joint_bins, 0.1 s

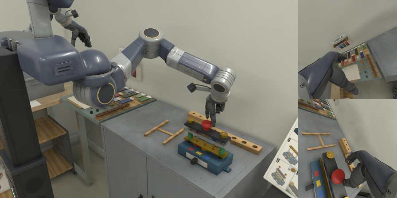R joints -8 107 111 85 -76 -88 -118, 516 -340 1073, 0 0 -100, 75 66 0, 54, tips 7 13 124, 24 82 126, 7 81 125, -10 40 66, -22 39 59. L joints 87 99 -31 117 99 -113 48, 323 330 1303, 0 -1 -100, -97 -26 0, 96, tips 15 12 123, 21 -106 124, 4 -106 125, -13 -107 122, -28 -104 102. Torso joints 667. Base. Camera -254 -840 1555, 60 69 -40, 75 -67 -2

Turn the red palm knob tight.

125 129 127 133 128 127 125 156 129 128 127 128 128 128 128 128 128 128 128 128 128 128 128 128 128 128 128 128 128 128 255 128 128 128 128 128 128 128 128 128 128 128 128 128 128 128 128 128 128 128
